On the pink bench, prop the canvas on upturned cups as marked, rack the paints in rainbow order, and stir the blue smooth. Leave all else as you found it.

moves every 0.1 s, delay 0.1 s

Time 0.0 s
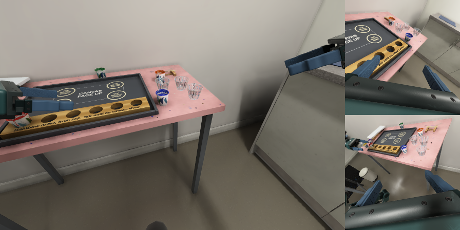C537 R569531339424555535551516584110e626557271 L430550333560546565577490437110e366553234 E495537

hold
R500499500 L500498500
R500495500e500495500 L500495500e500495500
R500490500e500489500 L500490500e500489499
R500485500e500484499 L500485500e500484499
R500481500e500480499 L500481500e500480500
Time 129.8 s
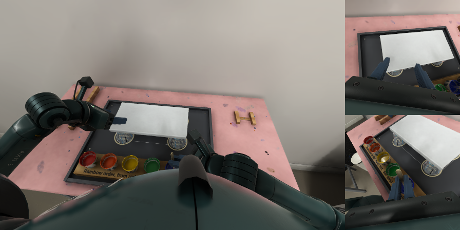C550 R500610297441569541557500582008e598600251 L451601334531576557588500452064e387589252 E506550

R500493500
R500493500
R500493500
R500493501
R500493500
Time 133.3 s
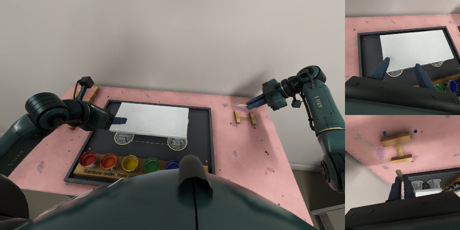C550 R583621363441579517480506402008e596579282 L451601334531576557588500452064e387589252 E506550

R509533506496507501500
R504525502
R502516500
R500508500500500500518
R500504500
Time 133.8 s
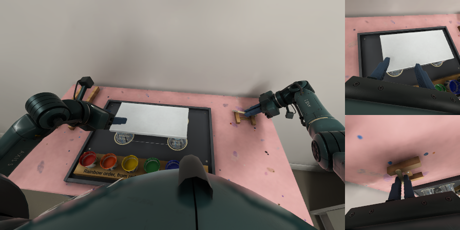C550 R586635366441579518472500404008e592575287 L451601334531576557588500452064e387589252 E506550

hold
hold
hold
hold
hold
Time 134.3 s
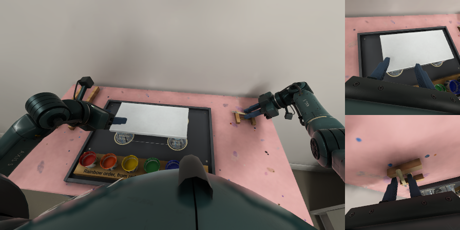C550 R586636366441579517472500404026e592574288 L451601334531576557588500452064e387589252 E506550

hold
R499492500
R498481501
R497468500500499499500
R495458498502497498500
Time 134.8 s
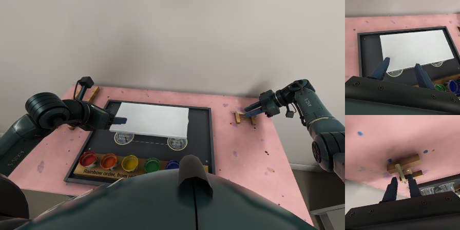C550 R586632366441579518472500404026e593576286 L451601334531576557588500452064e387589252 E506550

R494462492505492495500e509511485
R494471485508486491540
R494478478512481488540
R493482473515477486540
R492484473515476485540
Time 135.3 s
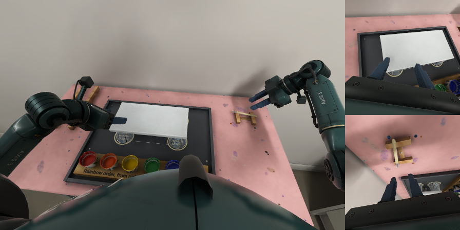C550 R583613359449584517492515401035e600581277 L451601334531576557588500452064e387589252 E506550

R492484475514477486536
R493484476514478486500
R493484476514478486500
R493484476513478486500 L500500500
R494485477512479487500e512498482
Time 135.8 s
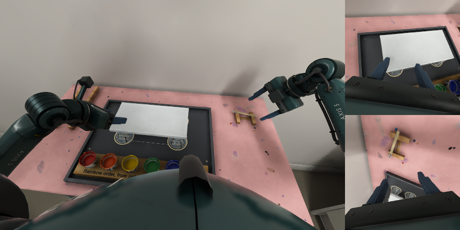C550 R579604344467591525545538419080e611583261 L451601334531576557588500452064e387589252 E506550

R496489484509485491500
R497494492505492495500
R499498497502496498500
hold
R500500500
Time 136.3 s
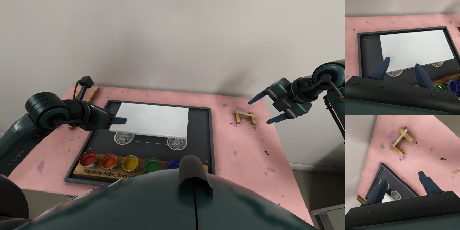C550 R577600337474592530565540435080e614583257 L451601334531576557588500452064e387589252 E506550

hold
hold
hold
hold
hold
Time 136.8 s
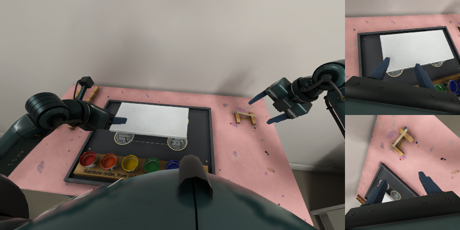C550 R577600338474592530564540435080e613583257 L451601334531576557588500452064e387589252 E506550

hold
hold
hold
hold
hold
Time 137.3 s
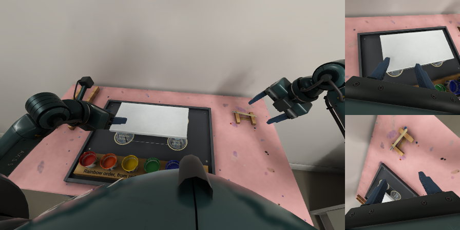C550 R577600338474592530564540435080e613583257 L451601334531576557588500452064e387589252 E506550

hold
hold
hold
hold
hold
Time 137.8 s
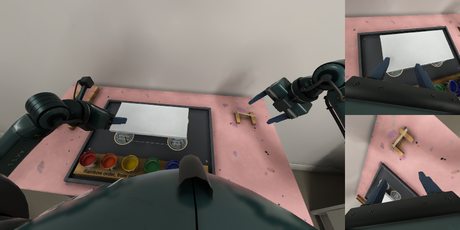C550 R577600338474592530564540435080e613583257 L451601334531576557588500452064e387589252 E506550

done
